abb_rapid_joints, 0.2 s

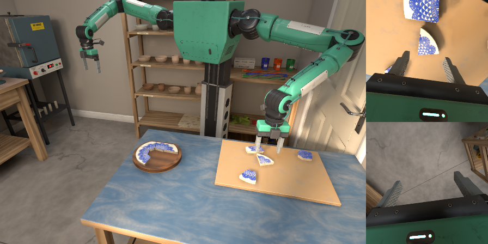R joints 4 104 -24 110 97 -68 15, 420 -572 241, 0 0 -100, 0 100 0, 110. L joints 31 83 -60 110 74 -66 59, 419 499 82, 0 -1 -100, -50 86 -1, 71. Torso joints 800. Base. Camera 1214 635 611, -72 -50 -48, -56 83 -1
T_ROB_R: MoveAbsJ [4.4,103.6,-23.7,109.6,97.1,-67.7,14.8], vmax, fine, tool0;
T_ROB_R: g_MoveTo 110.0;
T_ROB_L: MoveAbsJ [30.9,82.7,-59.5,109.8,73.5,-65.6,58.8], vmax, fine, tool0;
T_ROB_L: g_MoveTo 71.5;
Set_torso [800.1];
Set_base [0.0,0.0,0.0];

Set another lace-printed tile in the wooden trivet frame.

T_ROB_L: MoveAbsJ [30.7,83.2,-59.6,109.7,73.8,-65.2,58.4], vmax, fine, tool0;
Set_base [0.0,-0.1,0.0];
